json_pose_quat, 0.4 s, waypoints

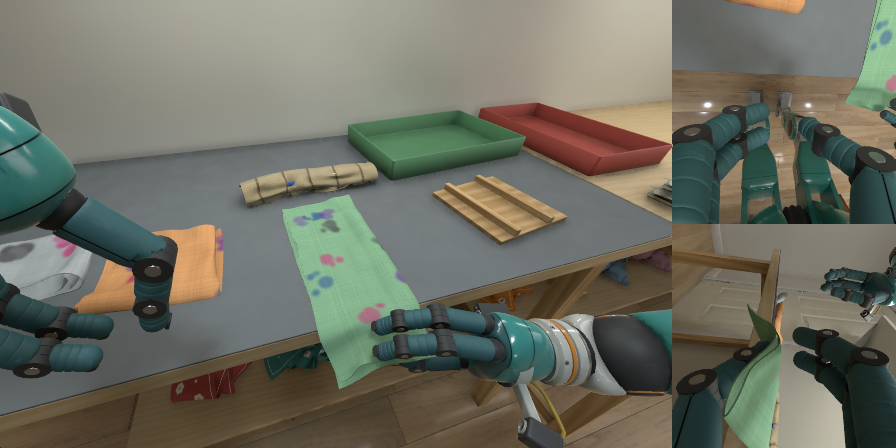R 315 -108 11, 28 96 3, -17 2 98, 15, tips 0 -16 145, 12 15 147, -12 15 147. L 328 90 109, 1 -18 -98, 5 -98 18, 24, tips 0 21 145, 12 -20 147, -12 -20 146. Base. Head -15 38. Camera 191 -22 274, 76 -20 -62, -26 -97 0
{"right": {"position": [0.315, -0.108, 0.011], "rotation": [0.161, 0.039, 0.695, 0.699], "gripper": 0.015, "thumb": [0.000, -0.016, 0.145], "index": [0.012, 0.015, 0.147], "middle": [-0.012, 0.015, 0.147]}, "left": {"position": [0.328, 0.090, 0.109], "rotation": [0.089, 0.996, 0.023, 0.002], "gripper": 0.024, "thumb": [0.000, 0.021, 0.145], "index": [0.012, -0.020, 0.147], "middle": [-0.012, -0.020, 0.146]}, "base": [0.000, 0.000, 0.000], "head": [-0.263, 0.663]}

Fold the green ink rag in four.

{"right": {"position": [0.316, -0.108, 0.009], "rotation": [0.149, 0.052, 0.697, 0.700], "gripper": 0.000, "thumb": [0.000, -0.008, 0.145], "index": [0.012, 0.006, 0.147], "middle": [-0.012, 0.007, 0.147]}}
